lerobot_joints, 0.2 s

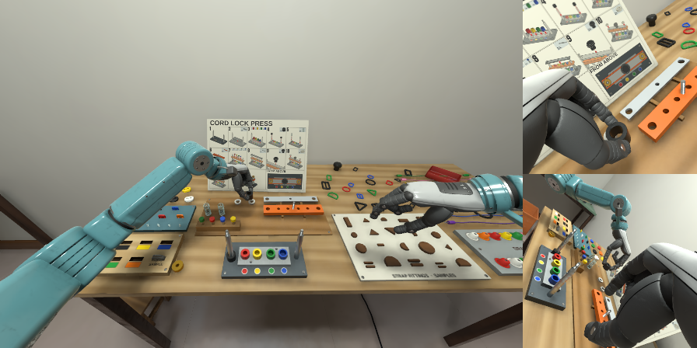R joints 38 88 -21 118 133 -51 -52, 441 -270 202, 15 35 -93, 37 85 38, 26, tips 15 19 124, 15 75 125, 6 44 74. L joints 72 21 -49 84 56 -70 34, 628 42 115, -12 -35 -93, -94 33 0, 9, tips 15 -29 124, 16 -62 125, 6 -44 63. Torso joints 210. Base. Head 0 35. Camera 198 0 499, 81 0 -58, 0 -100 0
{"right_j1.pos": 38.5, "right_j2.pos": 87.6, "right_j3.pos": -21.4, "right_j4.pos": 117.8, "right_j5.pos": 133.1, "right_j6.pos": -51.1, "right_j7.pos": -51.8, "right_grip.pos": 27, "right_thumb_x.pos": 15.4, "right_thumb_y.pos": 18.7, "right_thumb_z.pos": 124.4, "right_index_x.pos": 15.4, "right_index_y.pos": 74.9, "right_index_z.pos": 125.5, "right_middle_x.pos": 6.0, "right_middle_y.pos": 43.6, "right_middle_z.pos": 74.2, "left_j1.pos": 72.5, "left_j2.pos": 21.3, "left_j3.pos": -49.0, "left_j4.pos": 84.2, "left_j5.pos": 56.3, "left_j6.pos": -70.1, "left_j7.pos": 33.9, "left_grip.pos": 10, "left_thumb_x.pos": 15.3, "left_thumb_y.pos": -28.9, "left_thumb_z.pos": 123.9, "left_index_x.pos": 15.6, "left_index_y.pos": -62.4, "left_index_z.pos": 124.8, "left_middle_x.pos": 6.4, "left_middle_y.pos": -44.1, "left_middle_z.pos": 63.3, "t1.pos": 209.8, "forward.pos": 0.0, "left.pos": 0.0, "turn_left.pos": 0.0, "pan.pos": -0.1, "tilt.pos": 35.5}

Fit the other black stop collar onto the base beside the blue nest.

{"right_j1.pos": 38.5, "right_j2.pos": 87.6, "right_j3.pos": -21.4, "right_j4.pos": 117.8, "right_j5.pos": 133.1, "right_j6.pos": -51.1, "right_j7.pos": -51.8, "right_grip.pos": 27, "right_thumb_x.pos": 15.5, "right_thumb_y.pos": 18.1, "right_thumb_z.pos": 124.4, "right_index_x.pos": 15.4, "right_index_y.pos": 75.2, "right_index_z.pos": 125.4, "right_middle_x.pos": 5.8, "right_middle_y.pos": 43.8, "right_middle_z.pos": 73.7, "left_j1.pos": 72.5, "left_j2.pos": 18.8, "left_j3.pos": -50.6, "left_j4.pos": 91.8, "left_j5.pos": 52.3, "left_j6.pos": -74.4, "left_j7.pos": 42.9, "left_grip.pos": 0, "left_thumb_x.pos": 16.3, "left_thumb_y.pos": -43.4, "left_thumb_z.pos": 119.3, "left_index_x.pos": 17.7, "left_index_y.pos": -48.7, "left_index_z.pos": 120.1, "left_middle_x.pos": 6.4, "left_middle_y.pos": -44.1, "left_middle_z.pos": 63.2, "t1.pos": 209.8, "forward.pos": 0.0, "left.pos": 0.1, "turn_left.pos": 0.0, "pan.pos": -0.1, "tilt.pos": 35.7}
